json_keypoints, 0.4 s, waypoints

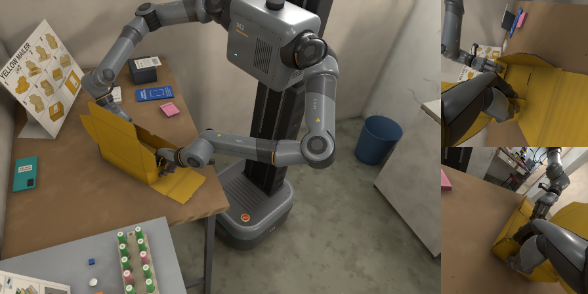R 550 -230 842, 11 2 -99, -26 97 0, 24, tips 17 29 123, 26 70 124, 6 69 124, -13 42 60. L 544 11 832, 48 -16 -86, 15 98 -10, 0, tips 15 -42 121, 24 -55 125, 6 -54 124, -13 -53 121. Base. Camera 909 672 1743, -49 -49 -72, -75 66 5
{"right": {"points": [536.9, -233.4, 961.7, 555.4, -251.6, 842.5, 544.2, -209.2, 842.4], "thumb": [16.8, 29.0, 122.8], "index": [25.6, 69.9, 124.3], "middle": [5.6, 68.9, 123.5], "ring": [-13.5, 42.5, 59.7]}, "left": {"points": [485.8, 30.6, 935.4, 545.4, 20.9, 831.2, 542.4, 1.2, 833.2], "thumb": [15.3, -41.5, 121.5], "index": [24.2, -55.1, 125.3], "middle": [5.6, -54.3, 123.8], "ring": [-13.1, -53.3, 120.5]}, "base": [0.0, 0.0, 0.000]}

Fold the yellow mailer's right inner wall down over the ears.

{"right": {"points": [539.8, -239.1, 961.3, 554.2, -247.8, 841.9, 548.1, -223.8, 841.9], "thumb": [18.8, 45.0, 118.7], "index": [24.5, 61.5, 123.3], "middle": [5.6, 62.1, 122.5], "ring": [-13.5, 41.5, 60.7]}, "left": {"points": [488.1, 30.2, 929.6, 546.4, 22.0, 824.5, 543.6, 2.3, 826.4], "thumb": [19.3, -64.5, 110.5], "index": [23.2, -37.1, 117.3], "middle": [5.6, -46.6, 120.8], "ring": [-13.2, -50.8, 119.5]}, "base": [0.0, 0.0, -0.001]}
